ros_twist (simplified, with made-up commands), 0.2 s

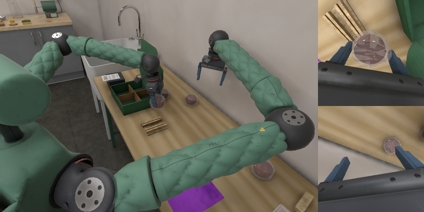R 803 -379 225, 0 0 -100, 0 100 0, 110. L 645 -150 123, 3 -18 -98, 99 17 0, 83. Base. Camera -87 -479 702, 73 32 -61, 42 -91 3

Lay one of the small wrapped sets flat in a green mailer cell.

right_twist: {linear: {x: 0.000, y: 0.000, z: 0.000}, angular: {x: 0.00, y: 0.00, z: 0.00}}
right_gripper: {position: 0.110}
left_twist: {linear: {x: 0.149, y: 0.185, z: -0.002}, angular: {x: 0.03, y: -0.02, z: 0.03}}
left_gripper: {position: 0.077}
cmd_vel: {linear: {x: 0.000, y: 0.000}, angular: {z: 0.00}}
